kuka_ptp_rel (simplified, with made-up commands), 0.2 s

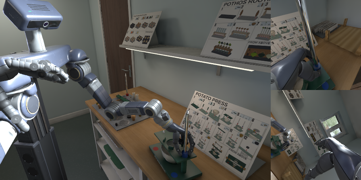R joints 81 70 -5 102 117 -102 -34, 321 -360 539, 67 23 -71, 36 73 58, 96, tips 15 -12 123, 21 106 124, 4 106 125, -13 107 122, -28 104 102. L joints -3 40 -28 71 6 -62 58, 643 -10 132, 14 -45 -88, -96 -29 0, 24, tips 15 -29 125, 24 -67 125, 6 -70 126, -10 -40 66, -21 -39 59. Torso joints 709. Base. Camera 569 -629 675, -19 91 -37, 98 18 -6

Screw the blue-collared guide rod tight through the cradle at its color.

R: PTP_REL {A1 -0.03, A2 0.00, A3 -0.03, A4 -0.01, A5 -0.05, A6 0.02, A7 -0.02}
L: PTP_REL {A1 -0.05, A2 0.06, A3 0.01, A4 -0.10, A5 0.00, A6 0.02, A7 0.02}
L: GRIP(5.3)
L: SET_thumb({thumb_x 1.7, thumb_y -15.6, thumb_z -5.8})
L: SET_index({index_x -1.5, index_y 9.2, index_z -2.5})
L: SET_middle({middle_x 0.0, middle_y 8.5, middle_z -2.5})
L: SET_ring({ring_x 0.1, ring_y -0.5, ring_z -2.1})
L: SET_little({little_x -0.2, little_y 0.1, little_z -2.0})
